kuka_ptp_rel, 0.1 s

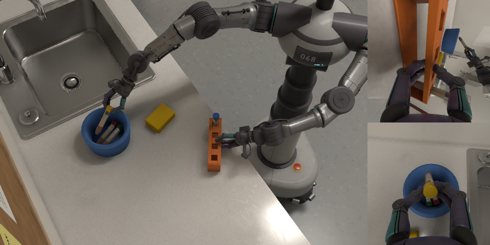R joints 130 37 -34 59 -124 21 -151, 418 -567 146, 66 -39 -64, -51 -86 0, 11, tips 0 -10 95, 8 13 96, -8 12 96. L joints 67 -15 99 43 114 28 -55, 395 -227 45, 16 -90 -40, 7 -40 91, 5, tips 0 10 95, 8 -6 96, -8 -6 96. Torso joints 363. Camera 1126 -137 1387, -49 -14 -86, -25 97 -1

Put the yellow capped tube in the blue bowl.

R: PTP_REL {A1 -1.49, A2 2.12, A3 3.53, A4 0.14, A5 0.73, A6 -2.48, A7 -3.30}
R: GRIP(0.4)
L: GRIP(0.0)
